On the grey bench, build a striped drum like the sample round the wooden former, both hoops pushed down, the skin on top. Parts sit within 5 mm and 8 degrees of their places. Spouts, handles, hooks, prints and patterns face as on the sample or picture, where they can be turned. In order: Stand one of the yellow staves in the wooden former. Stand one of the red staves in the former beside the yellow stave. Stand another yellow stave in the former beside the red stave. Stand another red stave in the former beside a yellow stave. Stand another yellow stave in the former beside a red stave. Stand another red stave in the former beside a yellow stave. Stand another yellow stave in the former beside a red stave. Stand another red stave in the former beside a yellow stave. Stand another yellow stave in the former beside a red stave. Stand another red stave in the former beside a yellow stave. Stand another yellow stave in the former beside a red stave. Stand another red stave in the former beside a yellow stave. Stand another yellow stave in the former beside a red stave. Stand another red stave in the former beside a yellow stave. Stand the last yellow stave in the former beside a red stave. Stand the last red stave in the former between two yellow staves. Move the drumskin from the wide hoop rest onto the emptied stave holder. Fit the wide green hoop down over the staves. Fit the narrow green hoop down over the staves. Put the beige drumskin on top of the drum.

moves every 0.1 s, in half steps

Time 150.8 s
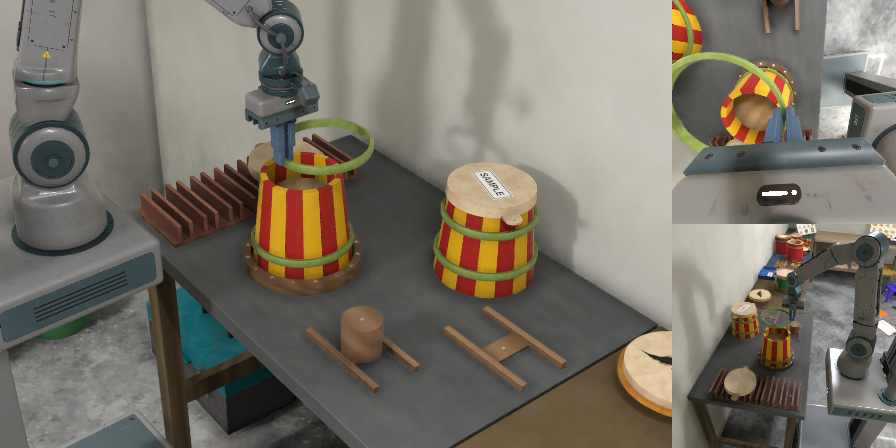C533 R480710616500600500420500440006e410600607

R432542551
R461552532
R482546514
R495528505
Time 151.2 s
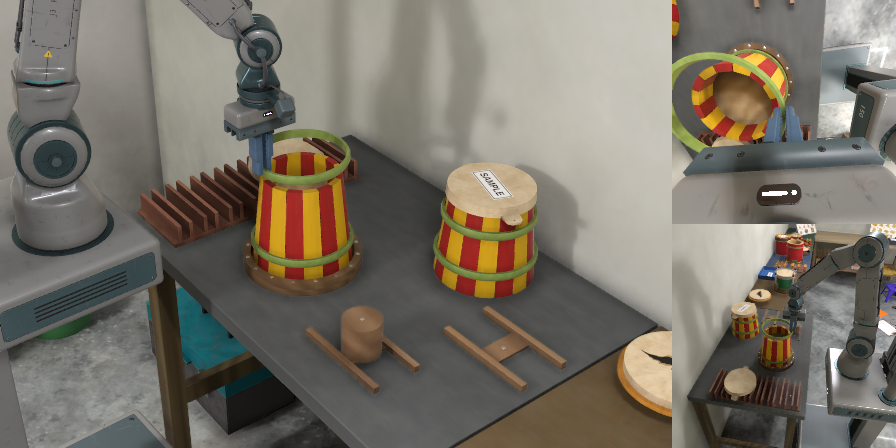C533 R472719622499600500420499440006e409600608

hold
hold
hold
hold
R502512500500500502500
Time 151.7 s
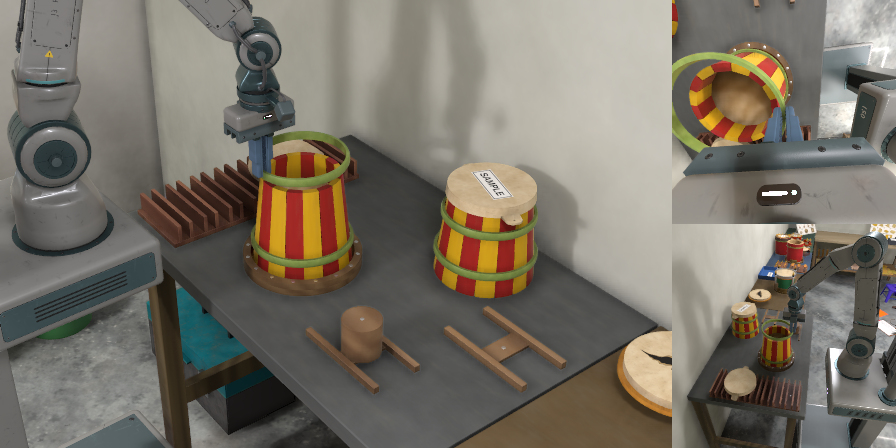C533 R472719622500600500420499440006e410600609

R502522500497500503500
R505528497497500503500
R505524495497500503510
R503516495500500502504
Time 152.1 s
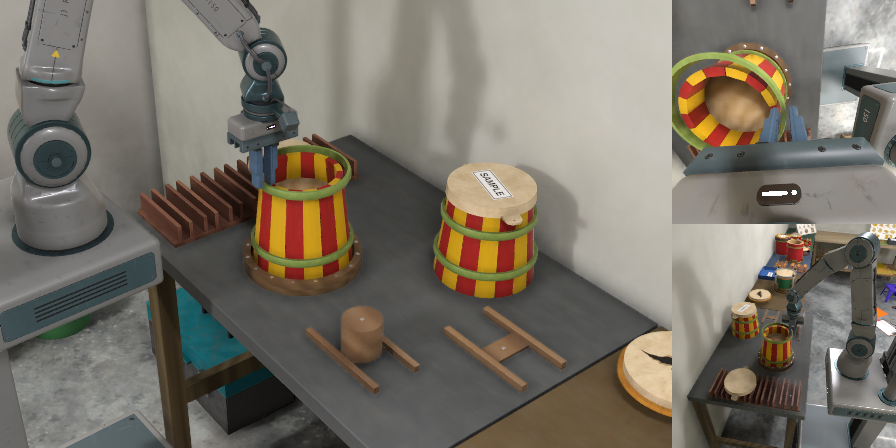C533 R473724621497600498420496440016e415602611

R502506500500500500540
R503494515499500498540
R506486532495500495540
R517484558486500488540
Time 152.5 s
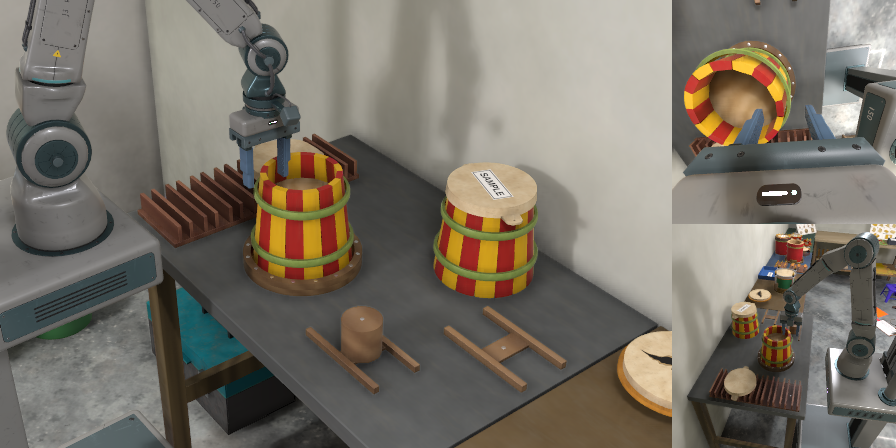C533 R474723625499600496420497440075e415602612

R523486576478500480540
R524494586473498475521
R523502584473498475500
R519508564481500483500
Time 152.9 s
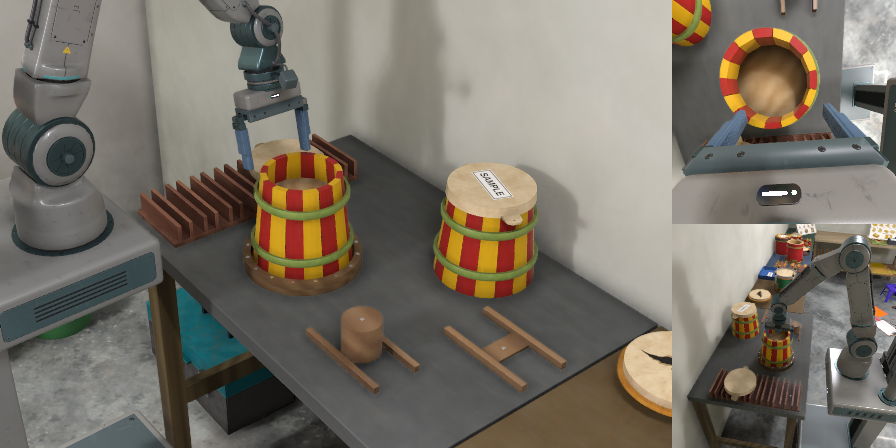C533 R479722641515596478420498440110e416603621

R514510545492502490500
R505508520
R500504508
R500500502500498500500
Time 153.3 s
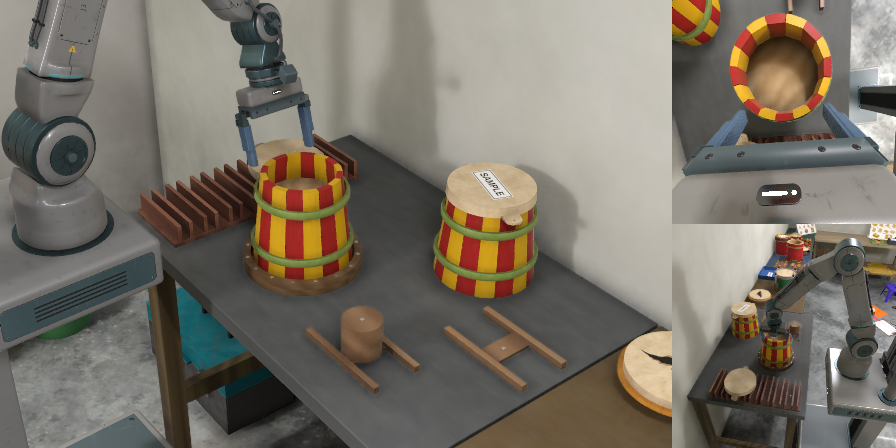C533 R480724646517596476420500440110e417605626

hold
R500500498500500500500
hold
R500502500
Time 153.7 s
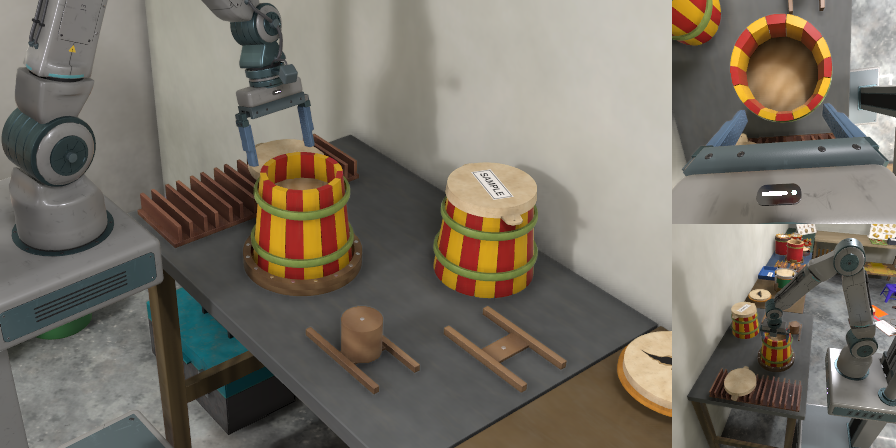C533 R480724646517596476420500440110e417605626

R497516503
R497532505
R497542503
R500540502
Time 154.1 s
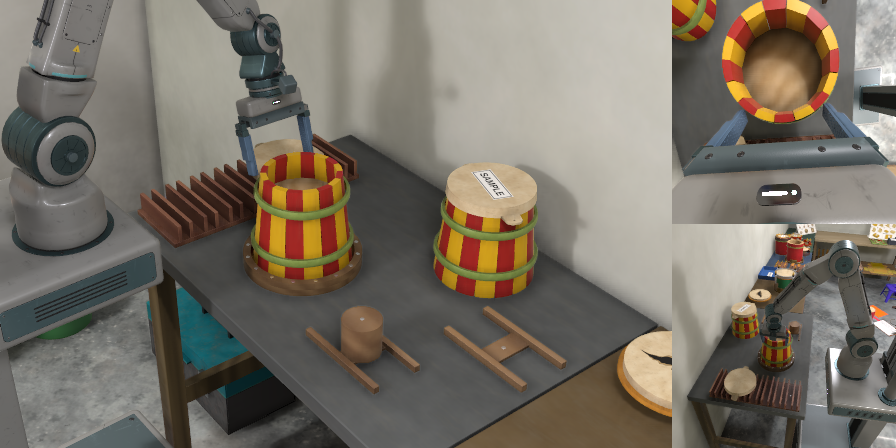C533 R480730646517595476420500440110e420607629

R498536500
R498532500
R498528500e520510511
R498532500
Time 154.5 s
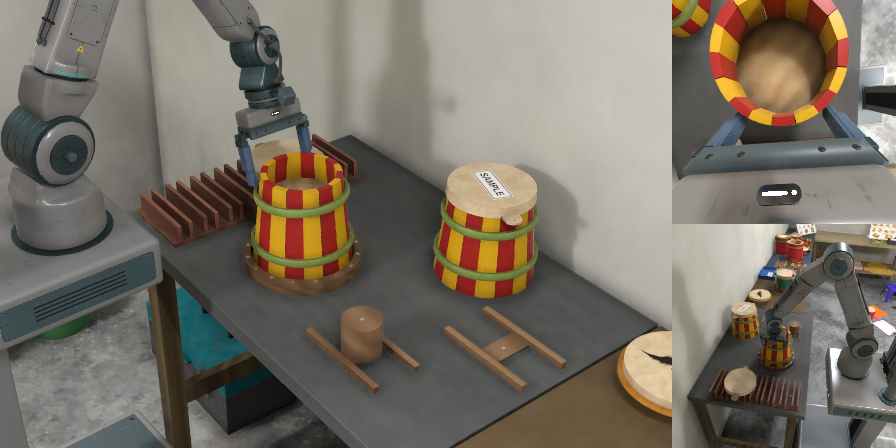C533 R479735647518595476420500440110e423609633

hold
R500516498
R501510496
hold
hold
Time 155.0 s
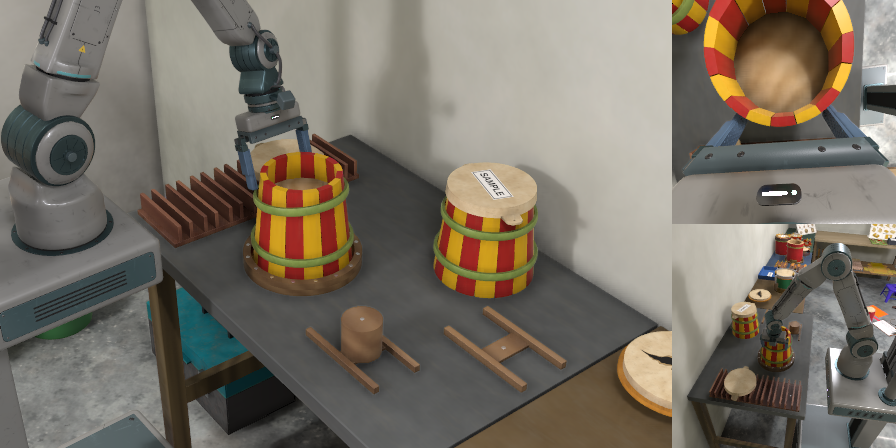C533 R479736647518595476420500440110e424609634

R501512496
R501514496
R501514494
hold
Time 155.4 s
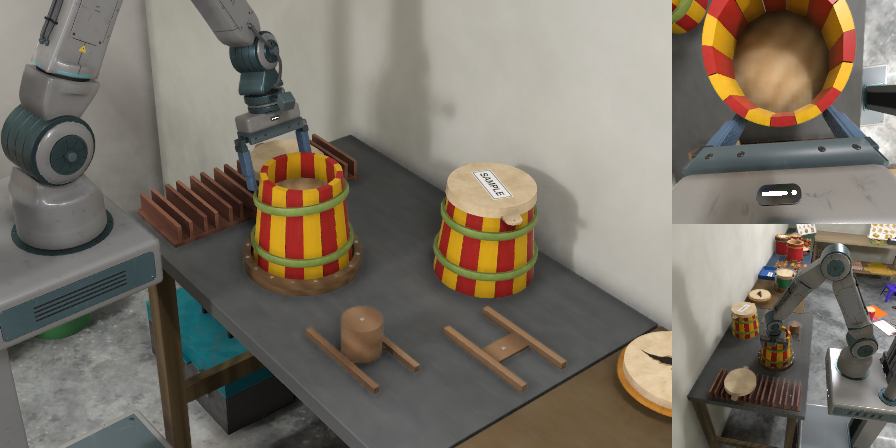C533 R479737647518595476420500440110e424610634

hold
R501488496
R501462496501500504500
R506424493507500506500
R511402482514500510500
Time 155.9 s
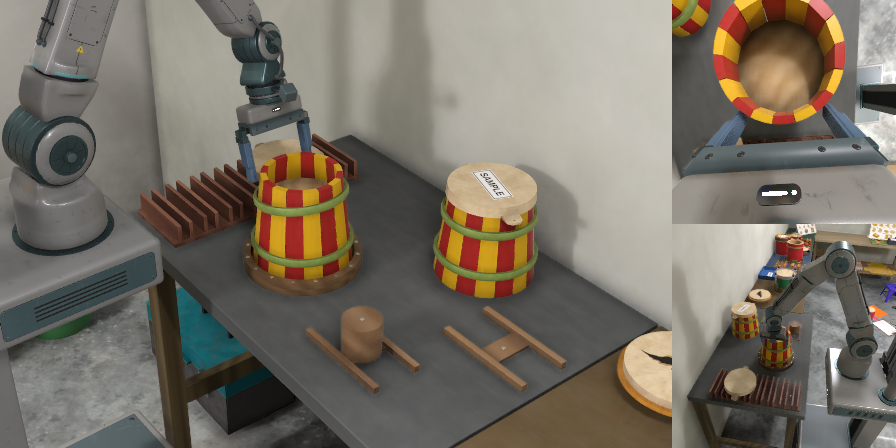C533 R480730647516596478420499440110e421607629

R528414460518500512500
R549442436519500515500
R565478417519500517500
R572502408519500515500
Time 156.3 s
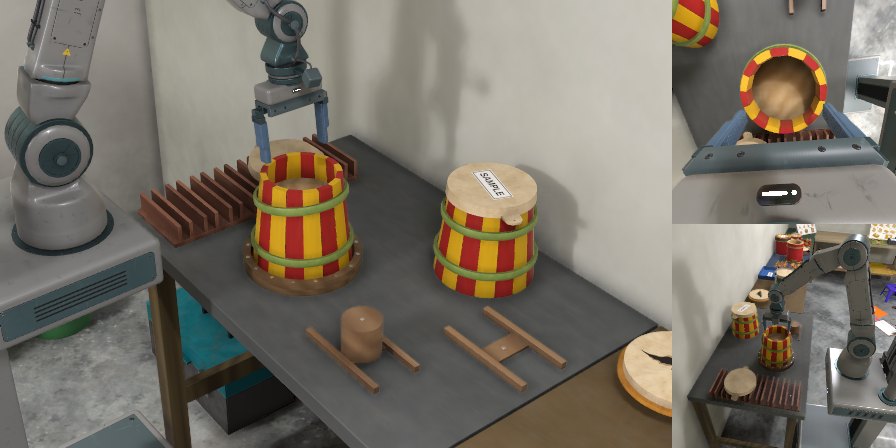C533 R488717635506599490420499440110e420604617

R564528415519500515500
R552546430516500512500
R530556462511500507500
R512556486
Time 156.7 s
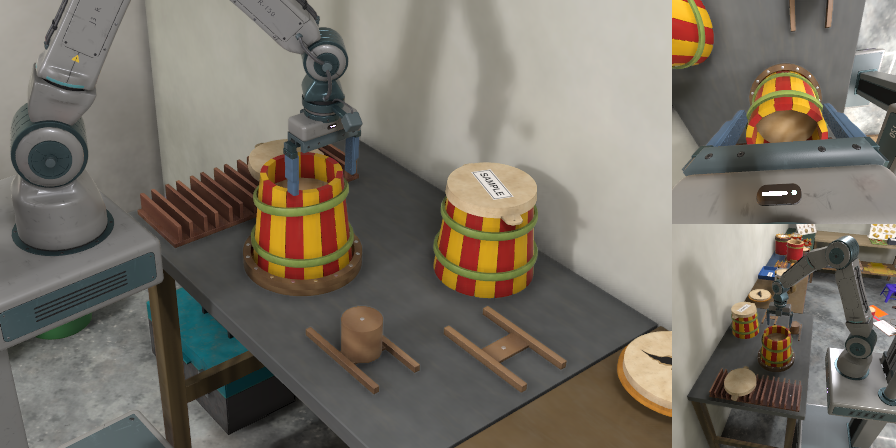C533 R498723622498600501420499440110e433608612

R498548501
R498540501
R500534500
R500532498
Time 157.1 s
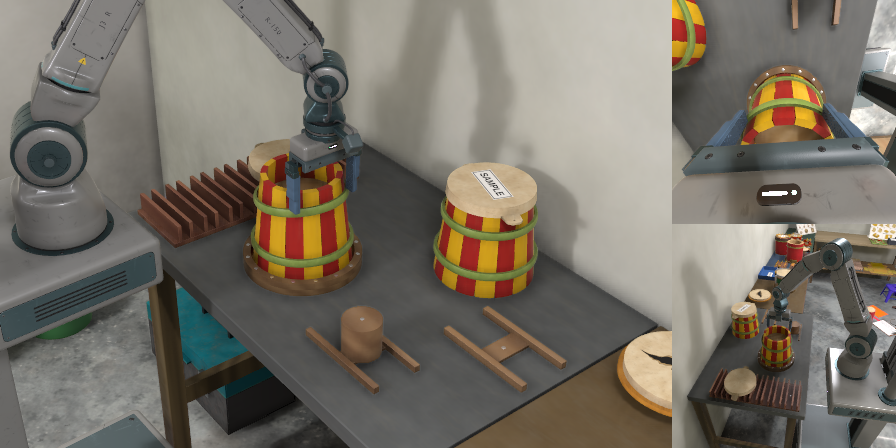C533 R498732621498600502420500440110e438611613

R500538498500500502500
R500538498
R498528500
hold
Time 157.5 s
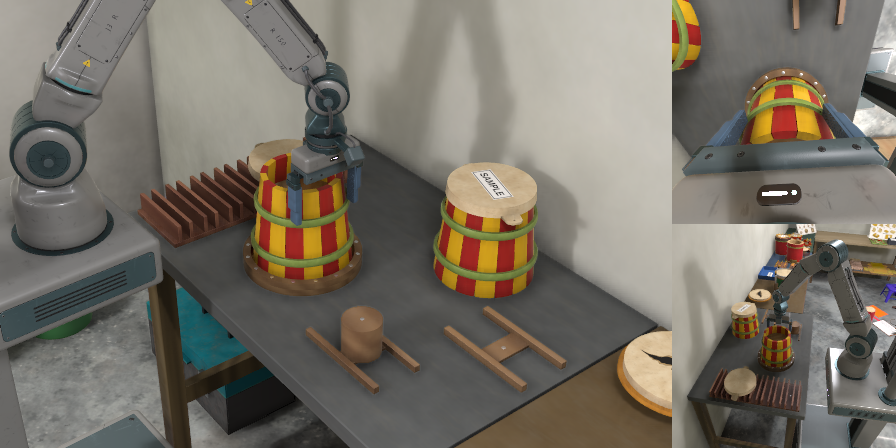C533 R499738621498600502420500440110e442613614

hold
hold
R499488498
R502462499
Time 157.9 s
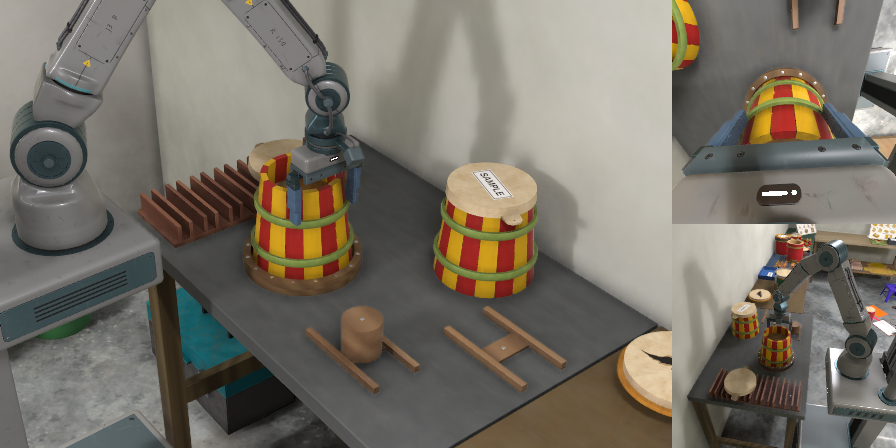C533 R499736621497600502420499440110e441613614

R507426506
R506406524500500500460
R504412559498500500460
R497434596498500500460
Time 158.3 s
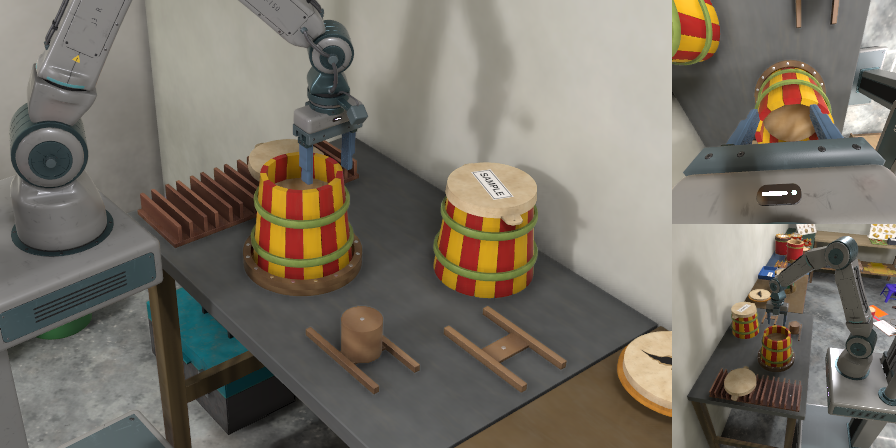C533 R500720628498600502420499440070e433608614

R490466627498500500482
R484492634
R483512636e511516546
R483524638
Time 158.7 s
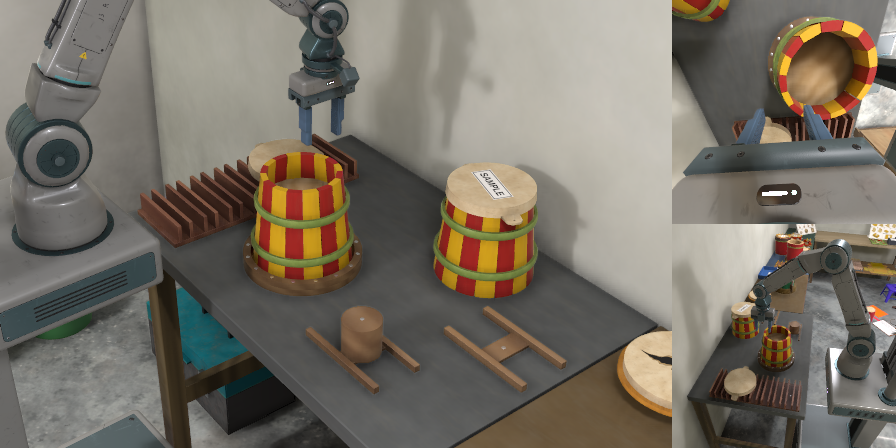C533 R497718655498600501420499440055e431609623

R482540633
R484556626499498498500
R486582608
R489602588
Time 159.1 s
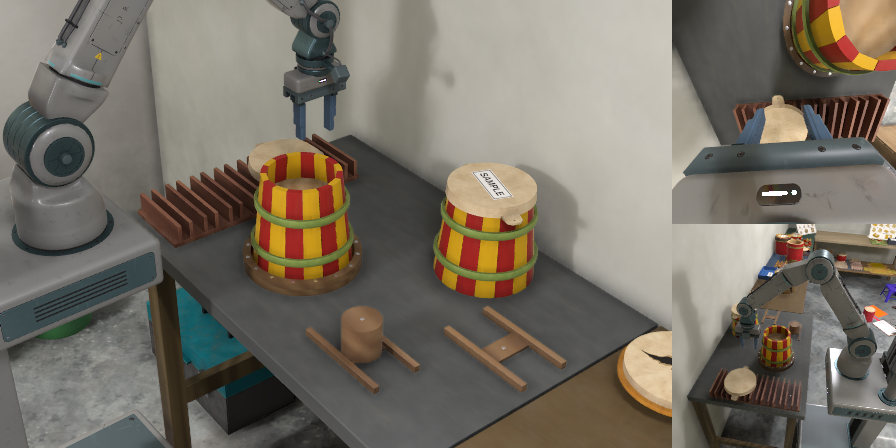C533 R494731678499600499420499440055e437617636

R492616558
R495616536
R498594516
R501566506
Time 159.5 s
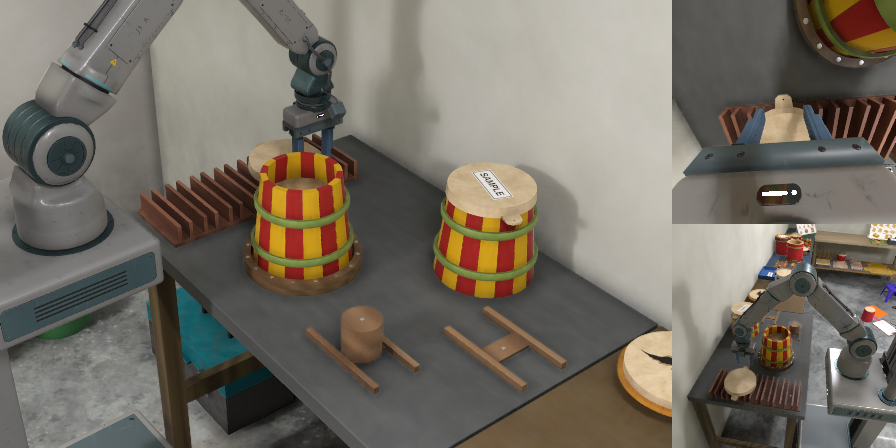C533 R493752685499600499420499440055e445629648

R500532500
hold
hold
hold
hold
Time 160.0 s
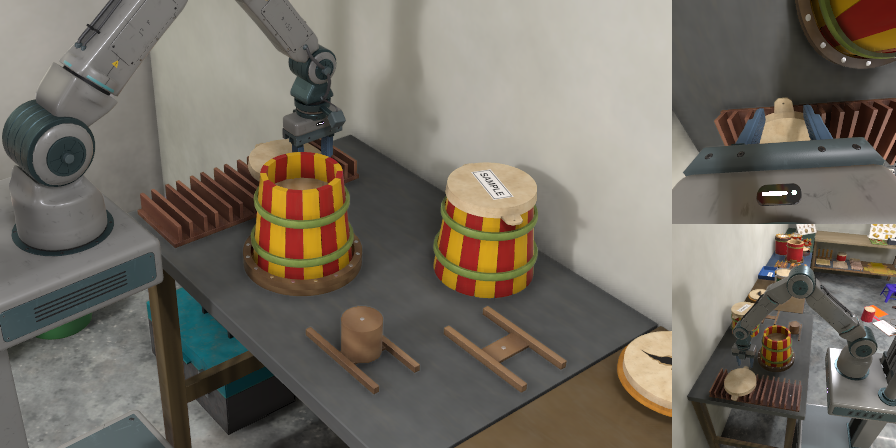C533 R493755685499600500420499440055e446631649

R503512497498502500500
R505526495
R505538495499500498500
R503542497
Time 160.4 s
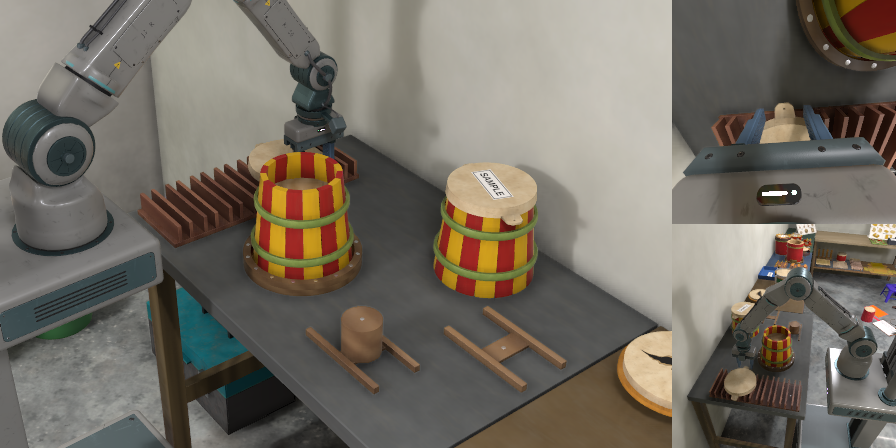C533 R494759684500600499420499440055e448634650

R499538498499500498500
R500532500498500500460
R500518500500500500460
R500506498500500500460
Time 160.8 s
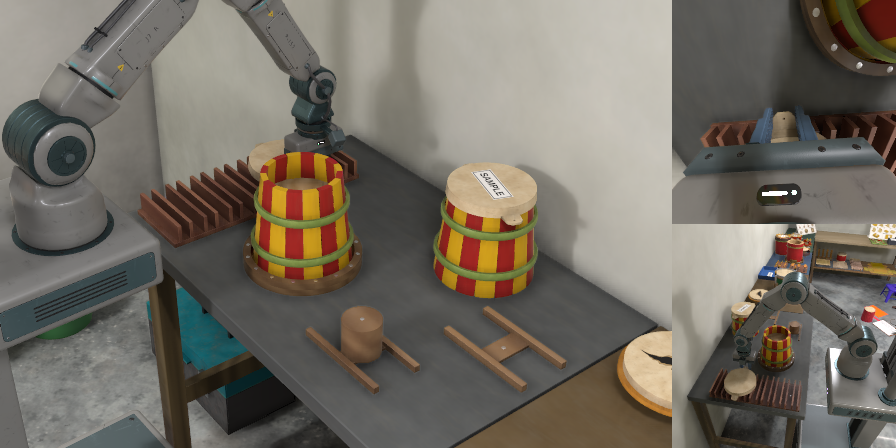C533 R494765684501600498420500440030e450637653

hold
R500498500
R500480500e498488489
R500456500
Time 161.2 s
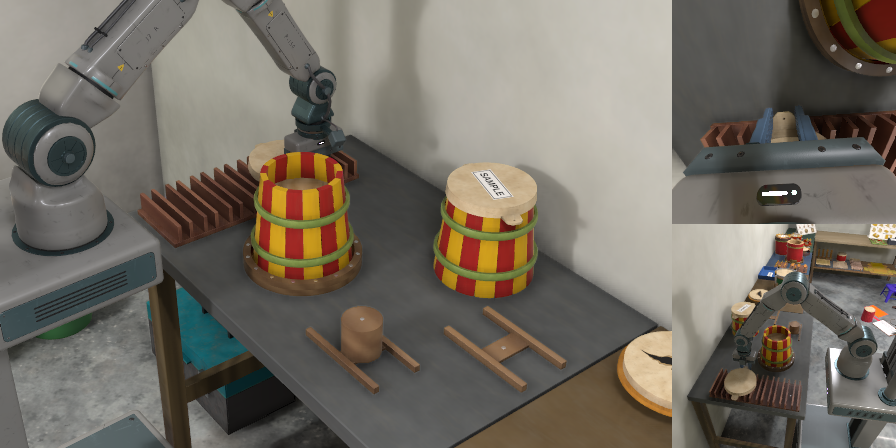C533 R494764684501600498420499440030e449637652

R499420494
R500396484
R502382459
R504386435
